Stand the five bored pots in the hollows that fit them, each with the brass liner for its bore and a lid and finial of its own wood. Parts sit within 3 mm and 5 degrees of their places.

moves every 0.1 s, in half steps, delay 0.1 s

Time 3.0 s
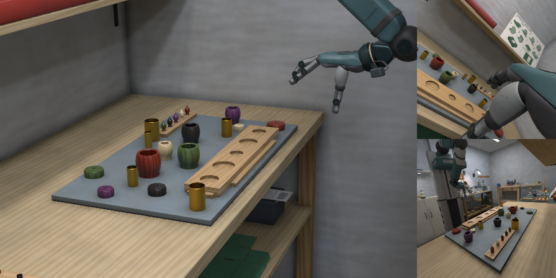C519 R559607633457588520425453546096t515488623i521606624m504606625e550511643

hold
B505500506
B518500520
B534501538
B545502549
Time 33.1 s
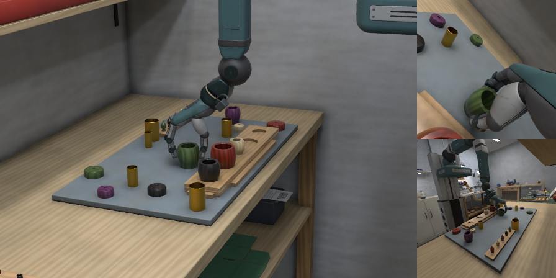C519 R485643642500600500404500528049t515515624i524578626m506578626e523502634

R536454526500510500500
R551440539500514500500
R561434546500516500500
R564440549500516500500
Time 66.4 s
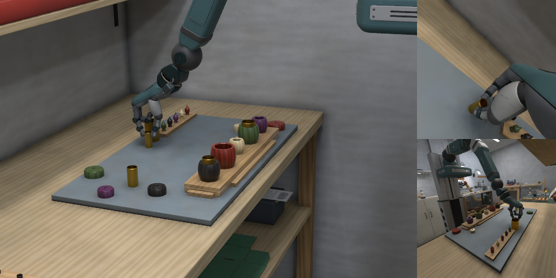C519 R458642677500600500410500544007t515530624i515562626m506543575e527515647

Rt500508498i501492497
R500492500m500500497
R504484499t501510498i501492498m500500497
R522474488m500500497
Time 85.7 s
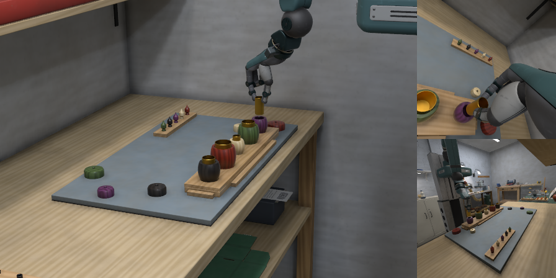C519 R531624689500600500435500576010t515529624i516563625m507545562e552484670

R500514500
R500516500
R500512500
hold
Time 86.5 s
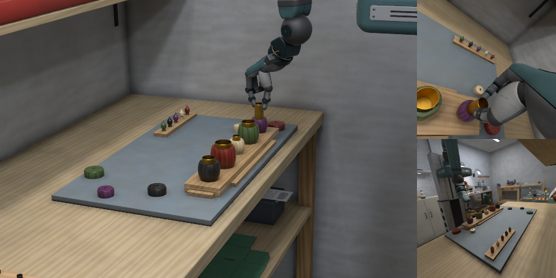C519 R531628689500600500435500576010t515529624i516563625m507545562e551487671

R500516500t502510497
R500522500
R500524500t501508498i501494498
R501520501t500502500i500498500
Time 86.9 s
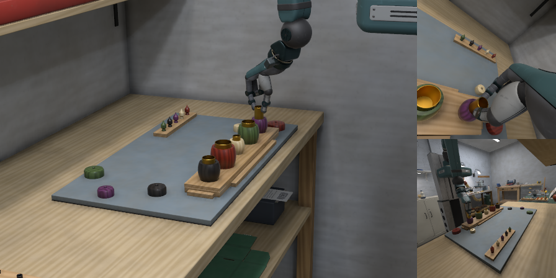C519 R531631689500600500435500576010t516529624i516563625m507545562e550491672

R501514501t499498500i500501500
R500506500t499496500i500503500
Rt499495500i500504500
Rt500496500
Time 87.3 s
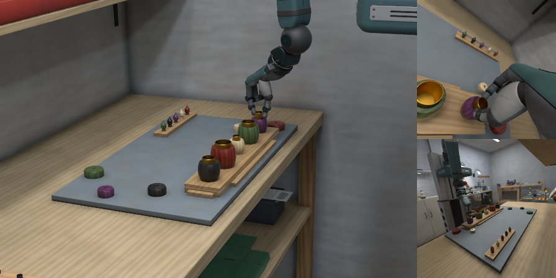C519 R531634689500600500435500576013t515526624i515565625m507545562e550493672

Rt500498500i500503500m500499505
Ri500502500m500498507
Ri500502500m500498507
R500498500m499500506
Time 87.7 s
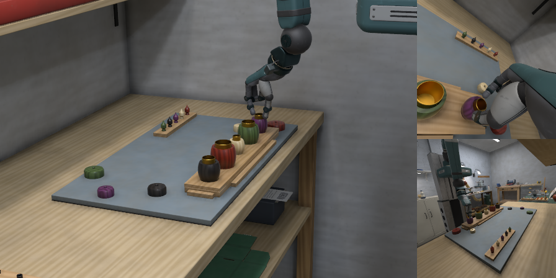C519 R531634689500600500435500576018t515523624i515569625m507543567e550493672

R500488500m499501505
R503480503t500494500i500506500m500500502
R516482521500506500500t500485500i500516500m500501502
R526494542500512500500
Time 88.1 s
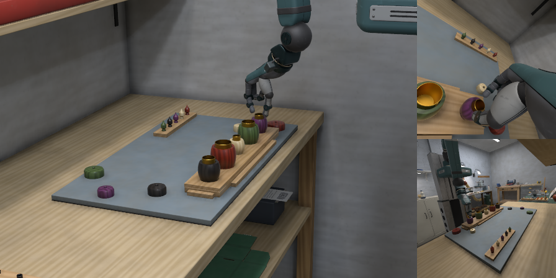C519 R531631690500600500435500576024t515520624i515574626m506543573e552490673

R536512558500516500500
R539528563500518500500
R542542563500518500500
R540544562500516500500
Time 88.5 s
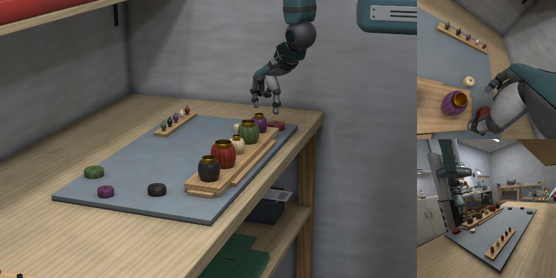C519 R537633699500600500443500582042t515508624i515586625m506544574e557492678

R535538548500512500500
R523526534501508501500
R514514520501506501500
R509506511
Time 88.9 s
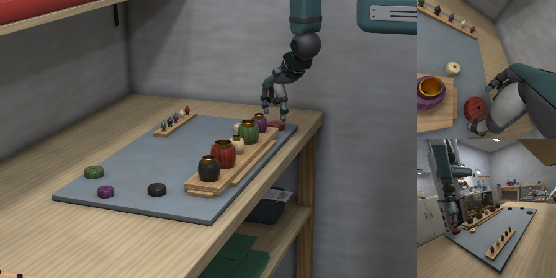C519 R543641709500600500451500587042t515508624i515586625m506544574e562500683

hold
R501502501
hold
hold
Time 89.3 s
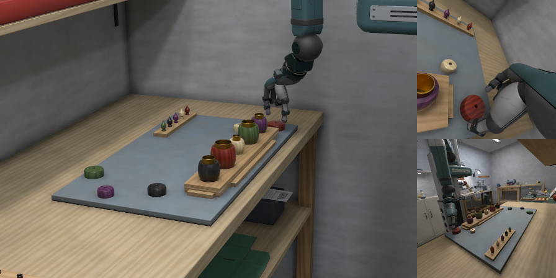C519 R544642711500600500452500588042t515508624i515586625m506544574e563501684

R500516500t500502500
R500532500t500506500i500496500m500500499
R500536500t500502500i500497500m500499500
R500526500t500504500i500496500
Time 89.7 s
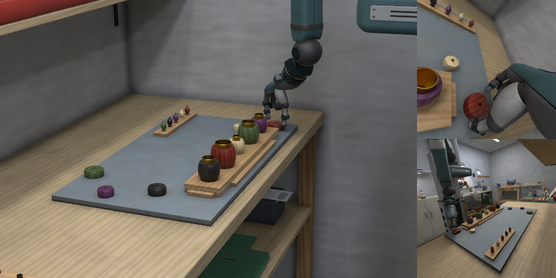C519 R544646711500600500452500588038t515511624i515584625m506544574e563504684

R500514500t500503500i500496500
R500506500t500504500i500495500
R500502500t501503500i500495500
Rt501504500i500495500
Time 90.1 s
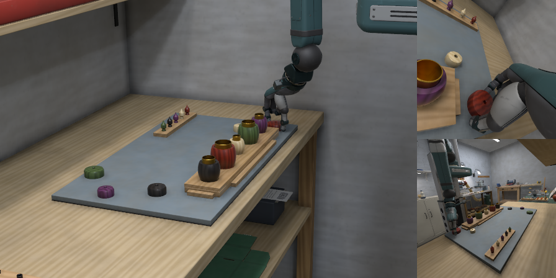C519 R544649711500600500452500588032t515514624i515579626m506543574e563508684

Rt501500500i500499500
Rt500504500i500495500m500500499
Rt500508499i501491499m500500497
Rt500510499i501489499
R500498500m500500497
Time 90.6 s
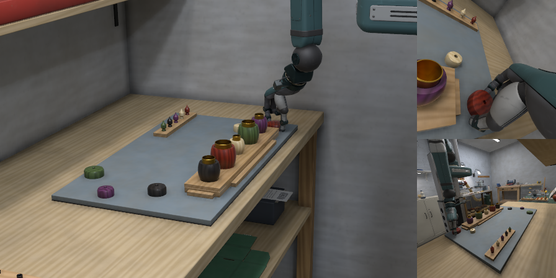C519 R544649711500600500452500588031t515515624i515578626m506543573e563508684

R500492500t500511499i501488498m500500497
R500482497500498500500m500500497
R493462485500496500500m500500497
R487442470500494500500
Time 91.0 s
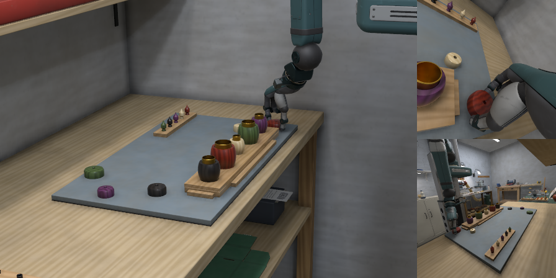C519 R544646710500600500451500587030t515515624i515577625m506543569e562504684

R480422458500490500500i501490499m500500497
R475414451499488499500
R472426442499486499500m500500497
R468450433500484500500
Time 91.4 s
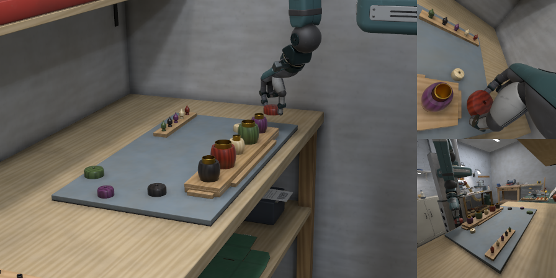C519 R540631702500600500445500584030t515515624i515577626m506543565e559488678

R459472418500480500500
R454486407500476500500m500501499
R451492399500472500500
R451494396500470500500
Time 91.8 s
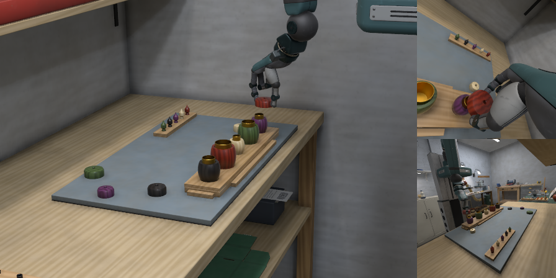C519 R534625687500600501435500576030t515516624i516577626m506544564e552485671

R451496396499470499500
R451498396497470500500
R451498396499468501500
R451498396499468501500
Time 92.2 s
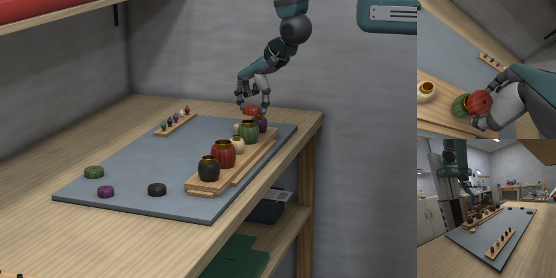C519 R524625667500600500420500560030t515516624i516577626m506544563e541484659

R451498396499468501500
R451498396500468500500
R451498396500466500500
R453496399500468500500
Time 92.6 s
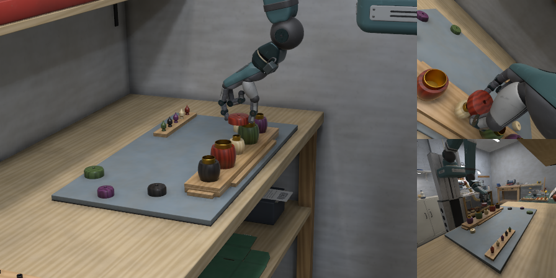C519 R513624644500600501408500538030t515516624i516577626m506544563e530484639

R462496418499476501500
R474498441499484501500
R485500466497490500500
R491500480
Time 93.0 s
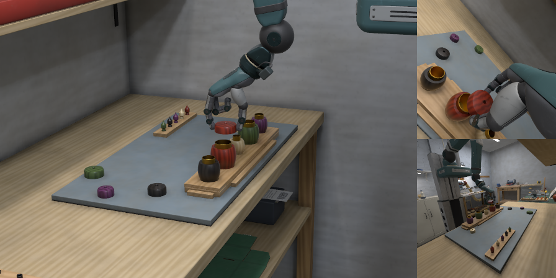C519 R507624631500600501403500524030t515516624i516577626m506544563e527483629

hold
hold
hold
hold
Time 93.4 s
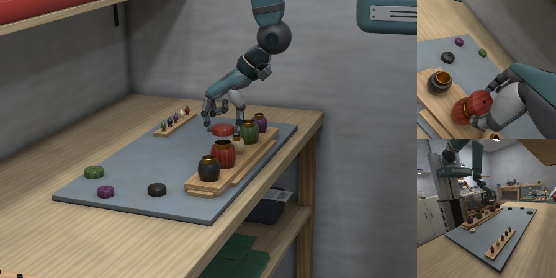C519 R506624628500600500402500522030t515516624i516577626m506544563e527483627

R500512500
R500524500
R500526500500498500500
R500520500
R500516500
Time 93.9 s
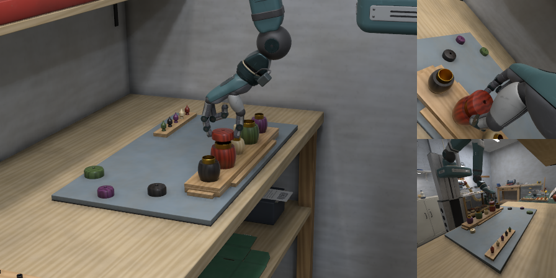C519 R506627628500600500402500522030t515516624i516577626m506544563e525487627

R500518500
hold
R500504500
hold
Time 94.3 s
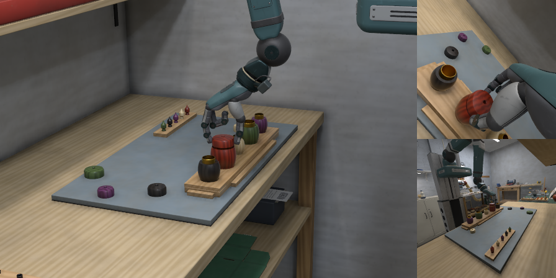C519 R506631628500600500402500521030t515516624i516577626m506544563e524490628

R500500500500500500500
Rt500509499i501492499m500501500
R500504500t500503500i500497500m500501500
R501508501t500499500i500501500m500499500
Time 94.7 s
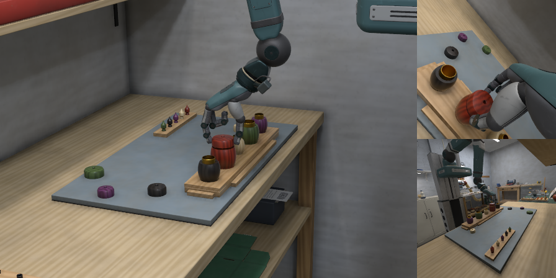C519 R506631628500600500402500521031t515515624i516577626m506545563e524490628

Rt500497500i500503500m500499500
R500502500t500495500i500505500
Rt500494500i500506500m500499505
Rt500497500i500504500m500500506
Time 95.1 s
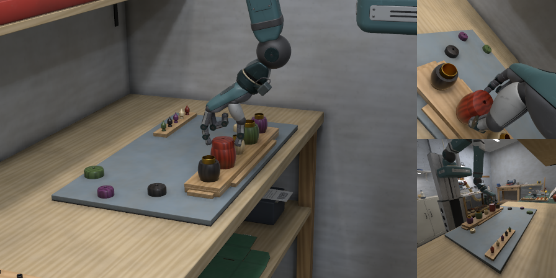C519 R506632628500600500402500521038t515510625i515583626m506544564e524491628

Rm500500506
Rm500500506
R500498500m500500505
R500482500
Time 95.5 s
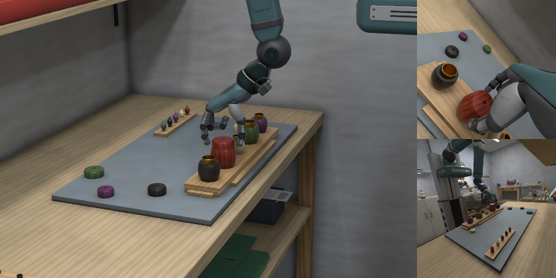C519 R506632628500600500402500521040t515509624i516585626m506543572e524491628

R497464497t500503500i499496500
R479460485500494500500t500504500i500497500
R457468469500490500500t500503500i500497500
R434476456500484500500t500503500i500498500
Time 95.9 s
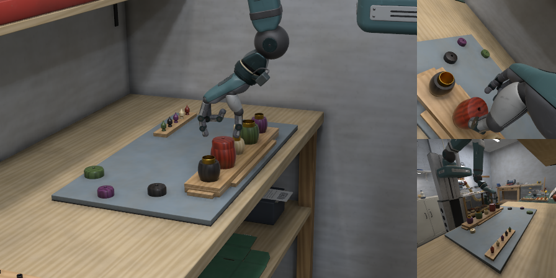C519 R503625626500600500402500519036t515512624i515582626m506544574e525486626

R423486444500482500500t500499500i500500499
R417500439500482500500t500499500
R419516440500484500500t500499500i500501500
R424532443500486500500
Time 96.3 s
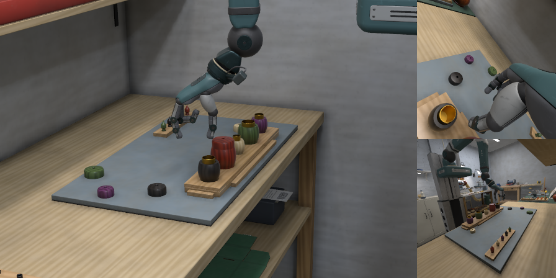C519 R488624615500600500400500507035t515512625i515581625m506544574e525483617

R431546447499488501500
R440560453499490501500i500499500
R449568461499492501500
R461558471500494500500
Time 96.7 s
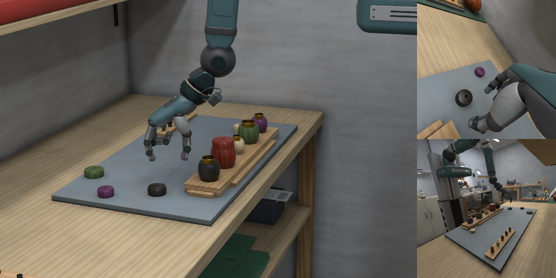C519 R473636604500600500400500498035t515512625i515581625m506544574e521497609

R473542479
R484522487499498501500
R493512493
hold
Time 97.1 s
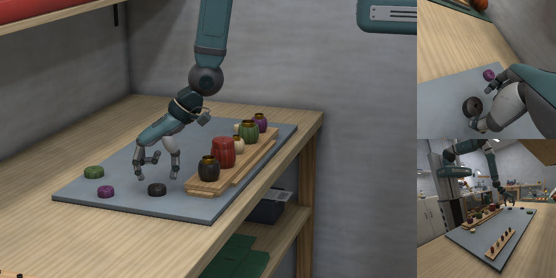C519 R469642601500600500400500497035t515512625i515581625m506544574e520503607

hold
hold
R500516500t500502500i500498500
R500532500t501506500i501493500m500500499
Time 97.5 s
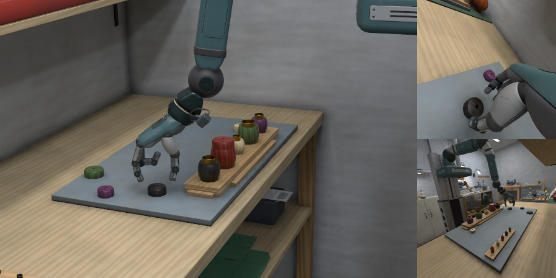C519 R469643601500600500400500497035t515512625i515580625m506544574e519505607

R500536500t500502500i500498500m500500501
R500526500t500506499i500494499m500500499
R500514500t500504500i500495500m500500501
R500506500t500504500i500496500
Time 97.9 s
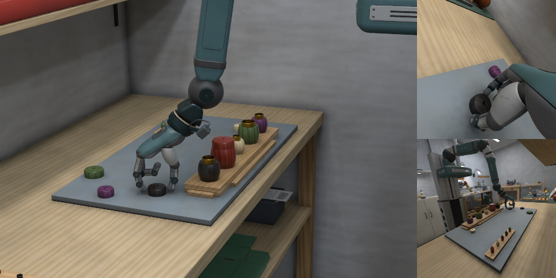C519 R469649601500600500400500497027t515518624i515575625m506544573e519510607

Rt500499500i500497500
Rt500502500i500498500
Rt500507499i500494499m500500497
Rt501511498i501491498
Rm500500497
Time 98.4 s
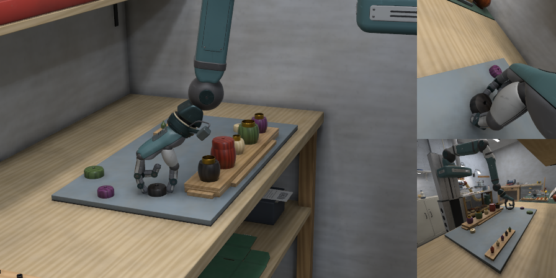C519 R468649601500600500400500497024t515519624i515573625m506543574e519511607

Rt501511498i501490498m500500497
Rm500500497
R500492500t500510499m500500497
R503482500m500500497
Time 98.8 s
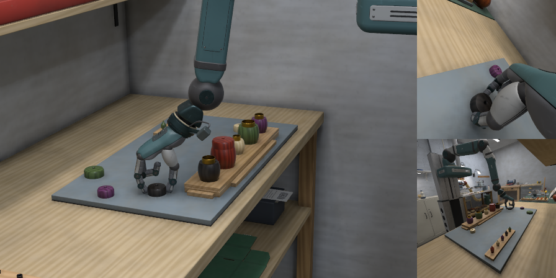C519 R469649601500600500400500497023t515520624i515572625m506544568e519511607

R514464503
R528450508m500500497
R540432511
R548424511500502500500
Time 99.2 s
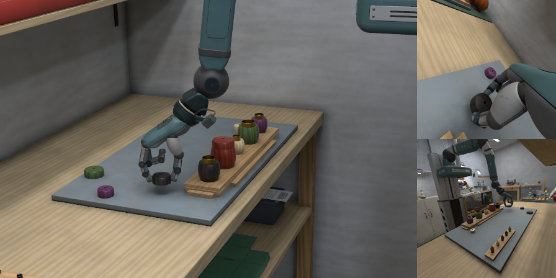C519 R472641602500600500400500497023t515520624i515572625m506544565e519504607

R555426512m500501498
R560438513
R569460515501502499500
R577480516499504499500
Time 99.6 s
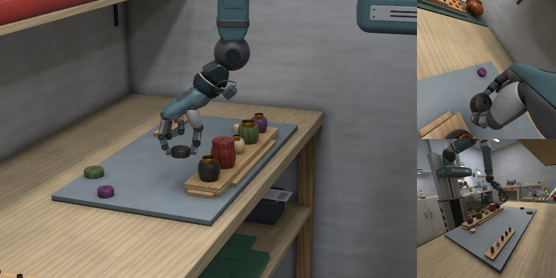C519 R486626605499600500400499498023t515520624i515572625m506545563e524486609

R567494515499504499500
R548498511
R527500507500502500500
R513500504
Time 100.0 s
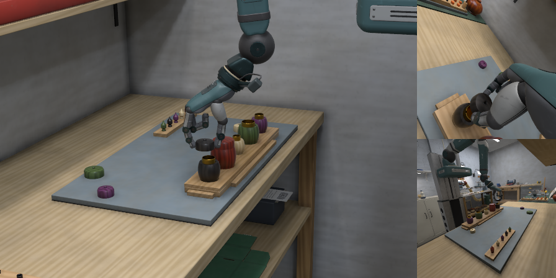C519 R496625607500600500400500500023t515520624i515572625m506545563e524485610

R506500503
hold
hold
hold
R500512500
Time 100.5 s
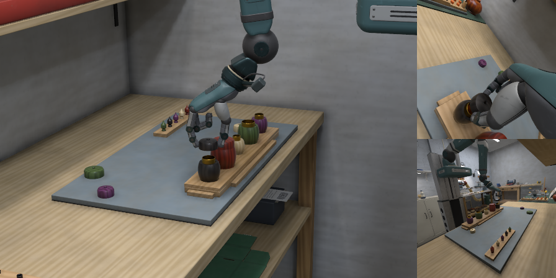C519 R497625607500600500400500501023t515520624i515572625m506545563e524485611

R500524500
R500526500
R500520500
R503518500
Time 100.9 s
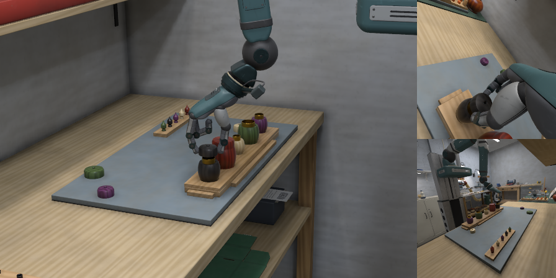C519 R497630607500600500400500501023t515520624i515572625m506545563e523489611

R501518501
R500512500
hold
hold
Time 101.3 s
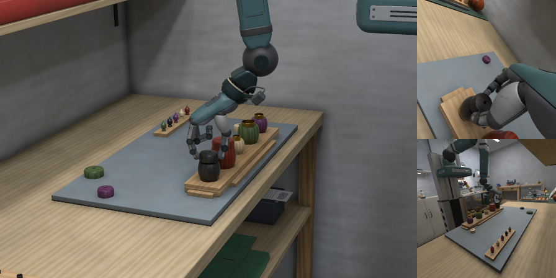C519 R497632607500600500400500501023t515520624i515572625m506545563e522492611

hold
R500504500t500505499i500495499
R500508500t500501500i500499500
Rt500498500i500502500
Rt500496500i500504500
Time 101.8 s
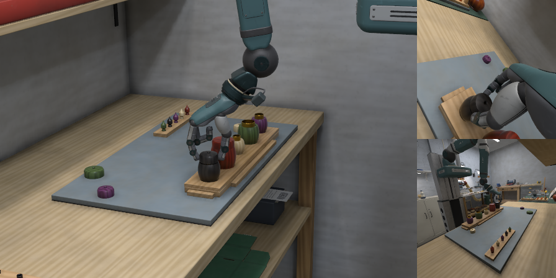C519 R497633607500600500400500501024t515520624i515573625m506545563e522492611

Rt500495500i500504500
Rm500500501
Ri500502500m500499505
Ri500502500m500498507
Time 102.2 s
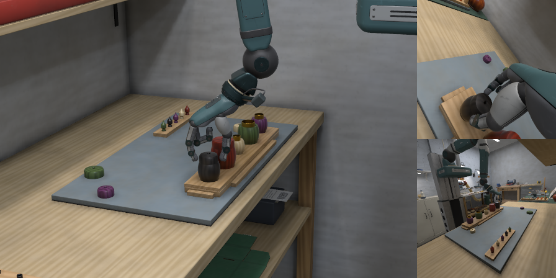C519 R497633607500600500400500501031t515515625i515577625m506545563e522493611

R500498500m500499507
R500482500m500500506
R494464500t500501500
R470458496
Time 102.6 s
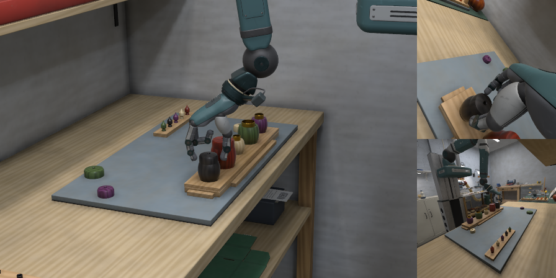C519 R497632607500600500400500501032t515514625i515579625m506543572e522491611

R440466492501498499500
R412480490501496499500m500500501
R398494487
R394516486500498500500
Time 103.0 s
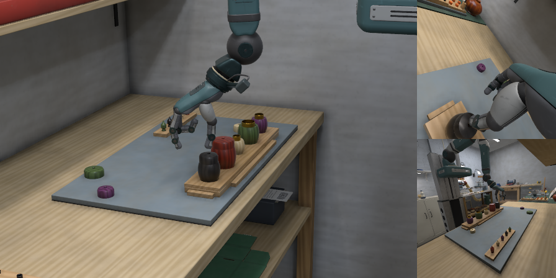C519 R487625606500600500400500499031t515515625i515579625m506543574e524485610

R394534486500498500500
R394546486
R394548486500498503500
R397546486500498503500
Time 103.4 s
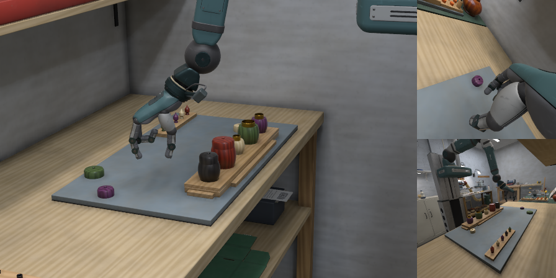C519 R465631603501600500400501498031t515515625i515579625m506543574e521495608

R401544487
R421536490500498500500
R445528494
R467516496
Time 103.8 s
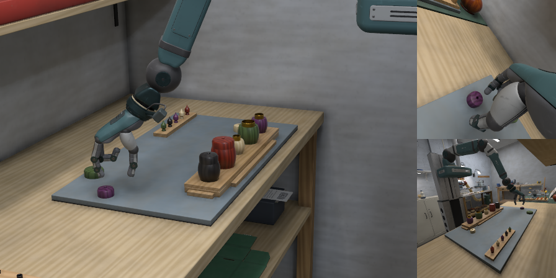C519 R444640600501600500400501496031t515515625i515579625m506543574e519514607

R484508499500500503500
R493502499
hold
hold
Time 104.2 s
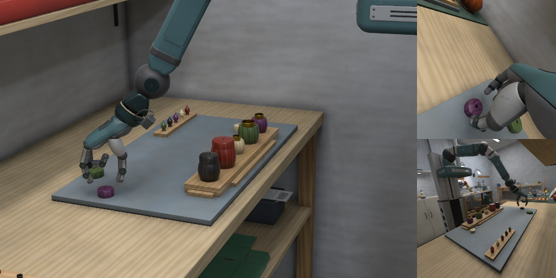C519 R440642600500600500400500496031t515515625i515579625m506543574e519517607

R501500501
hold
hold
R500516500t500503499i500498500
R500532500t501507499i501494500m500500498
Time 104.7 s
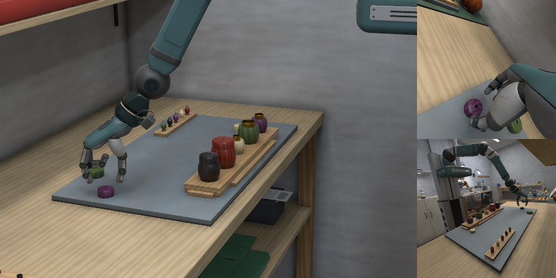C519 R440642600500600500400500496031t515515625i515579625m506543574e519517607

R501536501t500502500i500498500m500501500
R501526501t500505500i500495500m500500499
R500514500m500500501
R500506500i500496500
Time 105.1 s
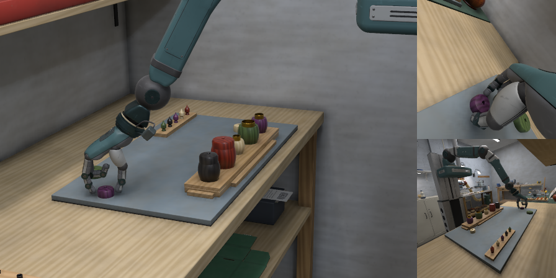C519 R441649600500600500400500496022t515521624i515573625m506543573e519523607

Rt500503500i500496500
Rt500499500i500501500
Rt500503500i500497500m500500499
Rt500507499i501493499m500500497
Rt500509498i501490498
Rm500500497
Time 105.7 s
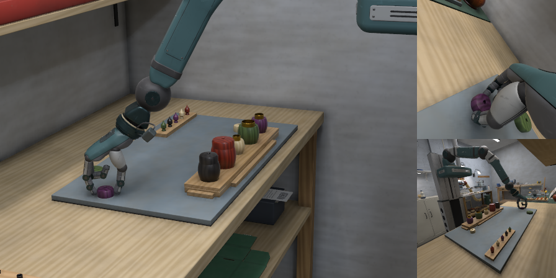C519 R441649600500600500400500496019t515523624i515571625m506543572e519524607

Rt501510498i501490498m500500497
R500492500m500500497
R503484503m500500497
R521474521500504500500m500500497
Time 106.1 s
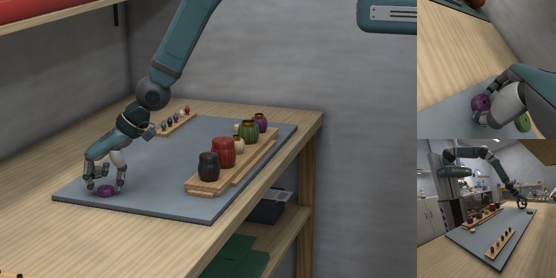C519 R441647600500600500400500496019t515523624i515570625m506543568e519522607

R543470542500508500500
R560466561500512500500m500500497
R570468571500514500500
R577472578500514500500
